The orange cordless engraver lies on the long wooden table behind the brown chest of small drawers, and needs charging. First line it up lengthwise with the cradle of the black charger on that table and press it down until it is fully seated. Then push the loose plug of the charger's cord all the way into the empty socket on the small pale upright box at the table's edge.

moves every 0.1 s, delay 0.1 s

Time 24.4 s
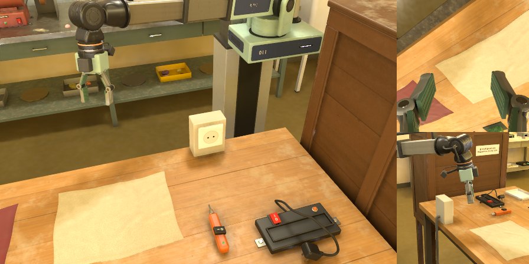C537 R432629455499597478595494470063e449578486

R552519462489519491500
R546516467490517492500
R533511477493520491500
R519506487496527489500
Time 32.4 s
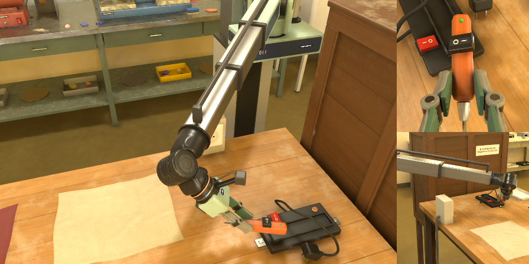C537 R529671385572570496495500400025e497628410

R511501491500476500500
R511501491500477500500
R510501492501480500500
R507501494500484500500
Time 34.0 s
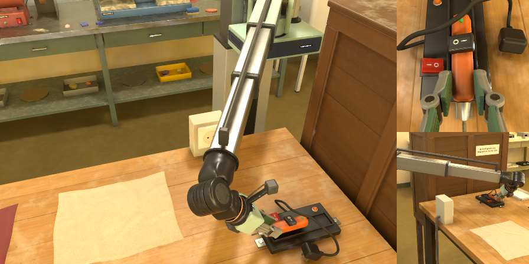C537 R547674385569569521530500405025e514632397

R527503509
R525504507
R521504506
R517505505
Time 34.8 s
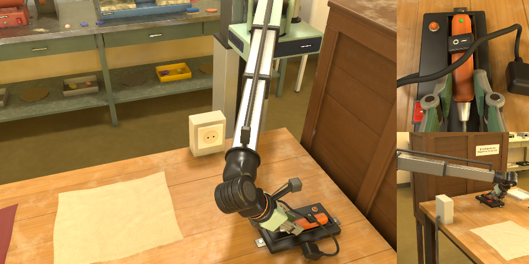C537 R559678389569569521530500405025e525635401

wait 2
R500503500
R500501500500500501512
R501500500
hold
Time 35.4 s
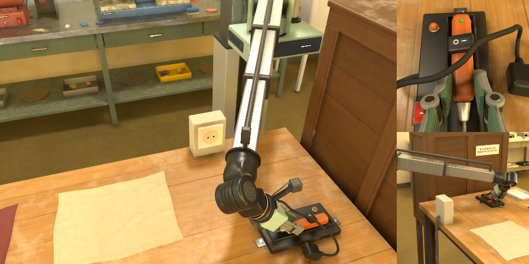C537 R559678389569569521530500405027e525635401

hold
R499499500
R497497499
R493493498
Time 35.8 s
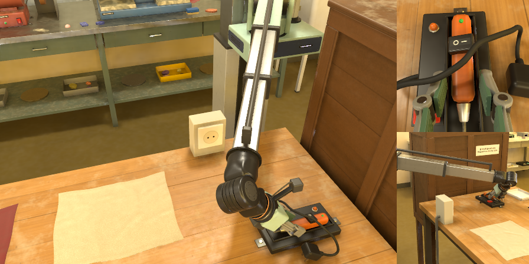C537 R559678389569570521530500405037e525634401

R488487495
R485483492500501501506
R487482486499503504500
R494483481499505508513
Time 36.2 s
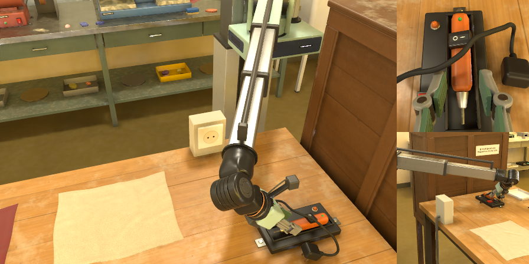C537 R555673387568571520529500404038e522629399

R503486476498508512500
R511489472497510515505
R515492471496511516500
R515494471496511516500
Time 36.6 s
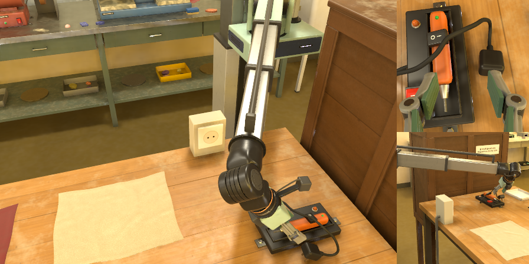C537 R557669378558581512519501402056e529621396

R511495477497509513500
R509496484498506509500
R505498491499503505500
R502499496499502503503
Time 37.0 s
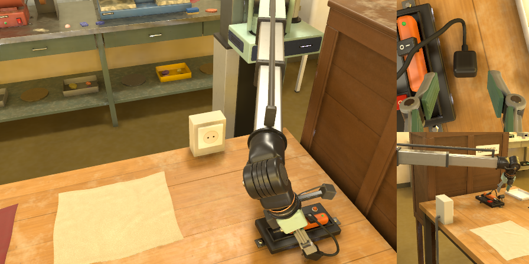C537 R560667372548587505511500401055e537616393

R501500499500501501500
hold
hold
hold
hold
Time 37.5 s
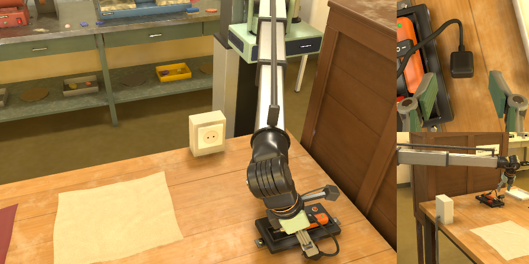C537 R560667371548588505510500400059e537616393

hold
R502505500
R505511501
R510520501
R514527501500500500497
R515529502
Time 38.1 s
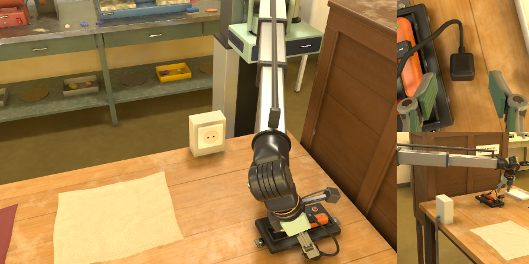C537 R562671372548588505510500400058e540621393

R514526502
R510519501
R506512501
R503506500
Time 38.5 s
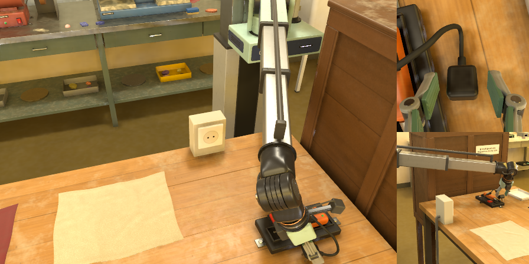C537 R567679372548588505510500400056e543627394

hold
hold
hold
R500500500500500500460
R500500500500500500460
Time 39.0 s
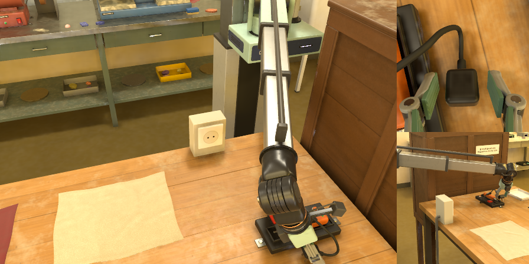C537 R567680372548588505510500400055e543628394

R500500500500500500460
R500500500500500500460
hold
hold
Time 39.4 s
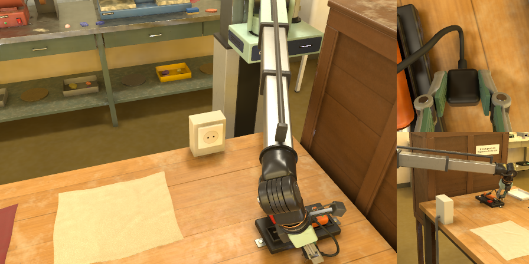C537 R567680372548588505510500400035e543628394

R500498500
R499493500
R497482500500501501500
R494468501500503501500
R489455503500506503500
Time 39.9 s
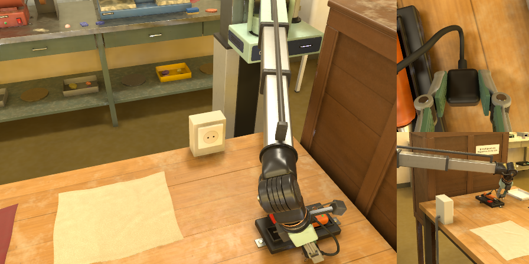C537 R567677372547588505509500400035e543623394

R483447507500510505500
R477444511500514507500
R472448517500517509500
R469455522501519511500
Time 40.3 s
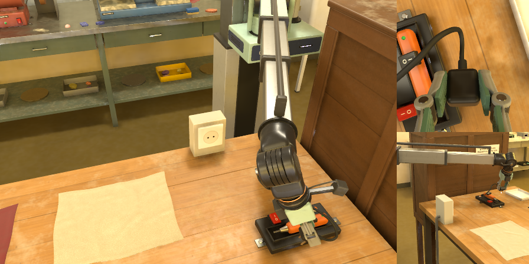C537 R561660374542591499497500400035e540606401

R469464527502520512500
R470472531503521513500
R470478533504521513500
R471484535505520513500
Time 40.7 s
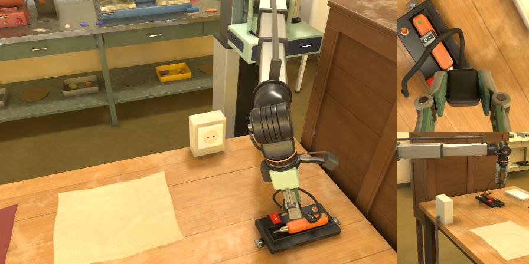C537 R551648383528596493474500403035e538594414

R472489535505520512500
R474495536506519512500
R475500536507519513500
R476503536508519513500
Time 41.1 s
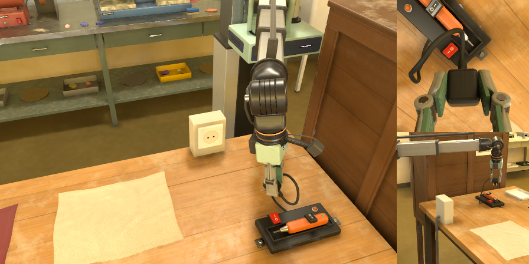C537 R541645395513599494453501412035e538590424

R477505536509519512500
R478507536510519512500
R479510536510519512500
R480514535511518512500
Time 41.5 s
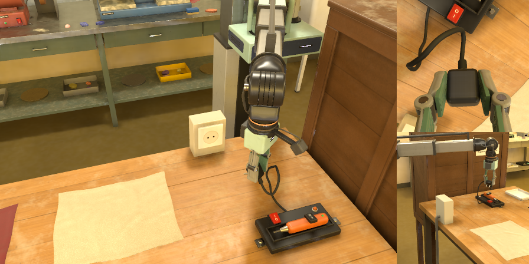C537 R533646407499600502434501425035e539592431

R481517534512518511500
R482520533514517510500
R482521532514517510500
R483522533514517510500
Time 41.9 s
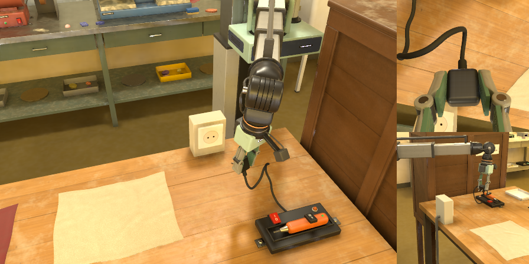C537 R527652418488598517420501440035e538599433

R484523533515517509500
R485525534515516509500
R485528534516516508500
R486529534515514507500
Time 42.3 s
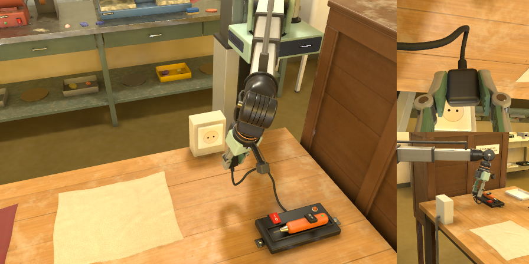C537 R521660429483592536410500457035e536609433

R488528532513512505500
R490524527509508503500
R493517520506504502500
R496510512
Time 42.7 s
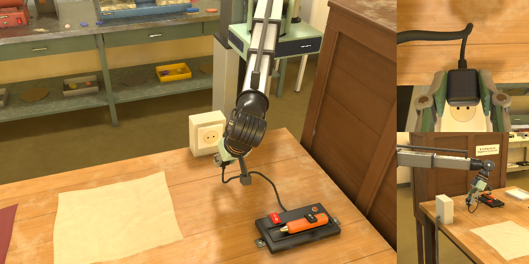C537 R517670440484585551405500469035e532620436

hold
R500502503
hold
hold
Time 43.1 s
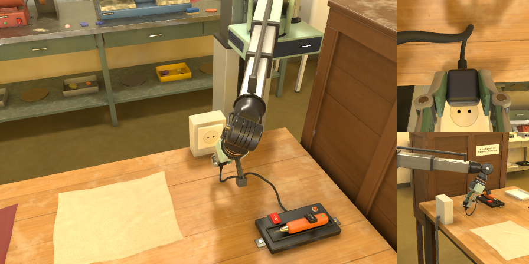C537 R517671442483584552405500470035e532621437

R500500500
hold
R499499504
R497498510
R494495520
R491494529
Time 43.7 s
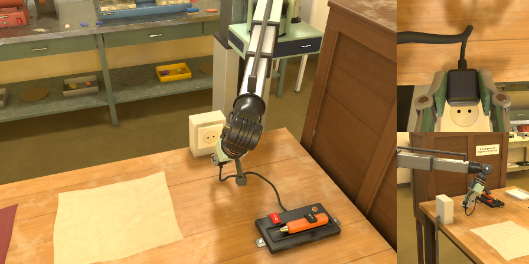C537 R516671444483584552405500470035e531621439

R490494533
R490495532
R492497526
R494498521
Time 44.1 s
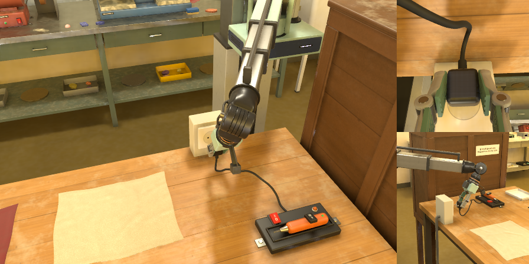C537 R513669454484584552405500470035e529619449

R495499516
R496500513
R497500509
R498500506
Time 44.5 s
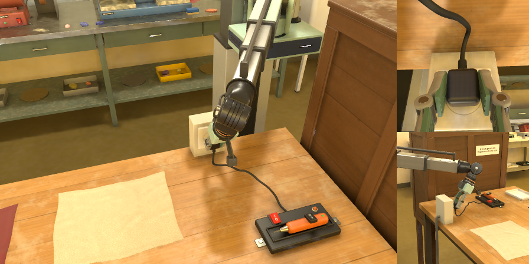C537 R511669459483584552405500470035e528619454

hold
R498500503
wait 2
R498500505
R497500507501500501500
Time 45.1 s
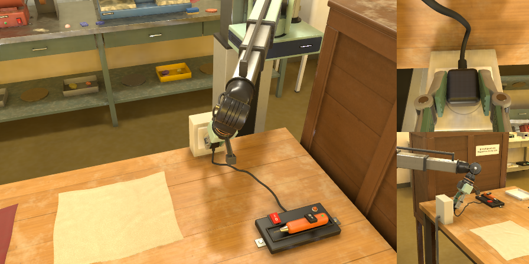C537 R511669460484584552405500470035e527619455

R496501510
R496502513502500501500
R496502513
R495502514
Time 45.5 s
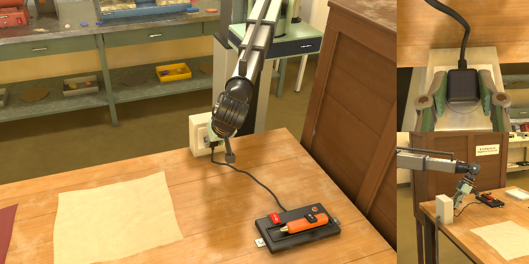C537 R511669462483584552405500470035e527619456

R495502515
R495502516
hold
hold
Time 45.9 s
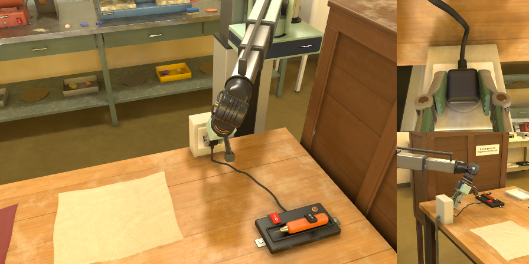C537 R510669463483584551405499470035e527618458

R497502508
R499501504
R500501500501500500500
R501500497
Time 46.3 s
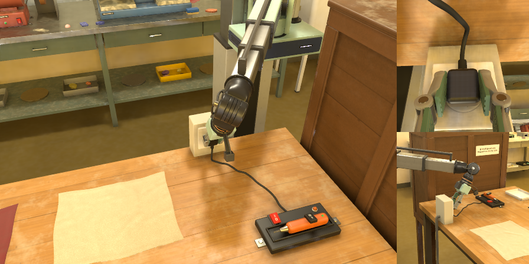C537 R510669463483584552405500470035e527619457

R500500497500500500500
R500500497
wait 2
R500500498
R500500499500500500517
R500500500
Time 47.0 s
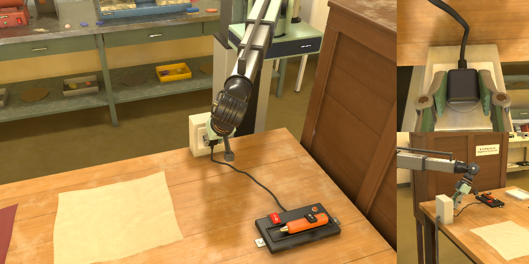C537 R510669463484584551405500470035e527619457

hold
hold
R500500500
R501498497
R502494494
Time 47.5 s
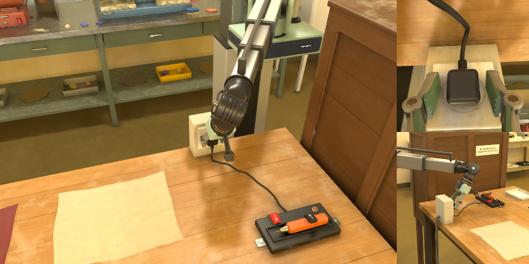C537 R510669463484584551405500470052e527619457

R504486488
R506479482500500500512
R508470474498499501500
R510464468497499501517
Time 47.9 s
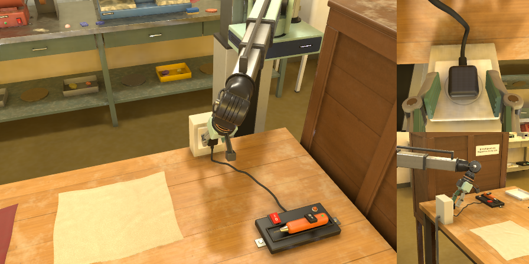C537 R512664459484584551405500470058e528613452

R510459464495498501500
R510455463493498502500
R510454465493497502500
R510455469493497502500
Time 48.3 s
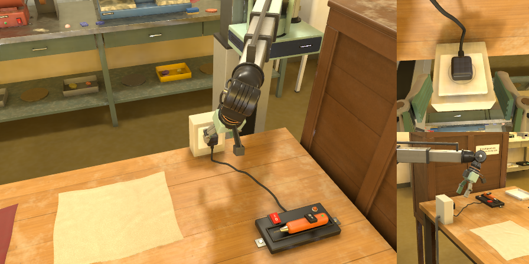C537 R515650447481587546405496468069e532599444

R507464476495498501500
R505474483496499501500
R503486490
hold
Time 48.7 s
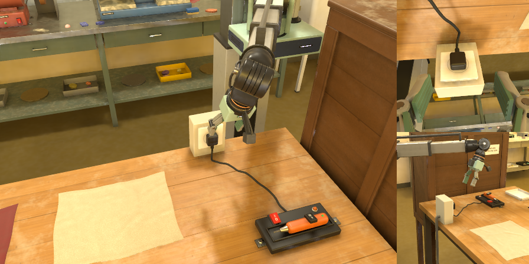C537 R518639439479589540406493466069e535589440

hold
hold
hold
hold
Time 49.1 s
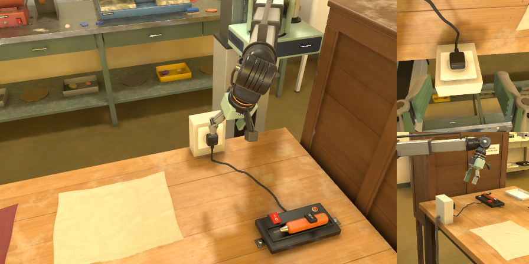C537 R518638438479589539406492466069e535589440

hold
hold
hold
hold
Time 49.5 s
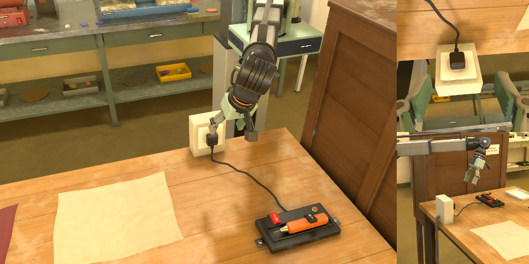C537 R518638438479589540406492466069e535589440

hold
hold
hold
hold
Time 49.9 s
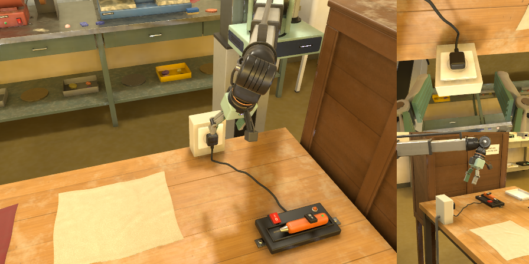C537 R518638438479589540406492466069e535589440

done
